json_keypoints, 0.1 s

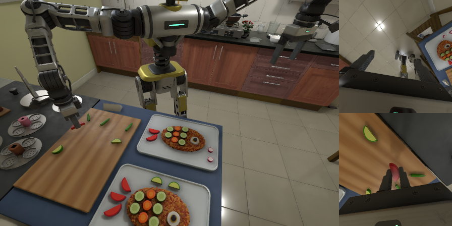R 223 -508 870, 0 0 -100, -97 -25 0, 20. L 439 321 1122, 0 0 -100, 0 -100 0, 110. Base. Camera 776 -356 1357, -65 34 -68, 42 90 5
{"right": {"points": [222.1, -507.7, 989.9, 241.9, -502.7, 870.0, 203.2, -512.6, 869.9]}, "left": {"points": [439.2, 321.4, 1242.2, 439.2, 256.4, 1122.2, 439.2, 386.4, 1122.2]}, "base": [0.0, 0.0, 0.000]}

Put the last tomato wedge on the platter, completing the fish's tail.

{"right": {"points": [232.7, -472.0, 1001.9, 250.8, -463.7, 882.0, 215.6, -480.1, 881.9]}, "left": {"points": [439.2, 321.6, 1242.2, 439.2, 256.6, 1122.2, 439.2, 386.6, 1122.2]}, "base": [-0.1, 0.1, 0.000]}
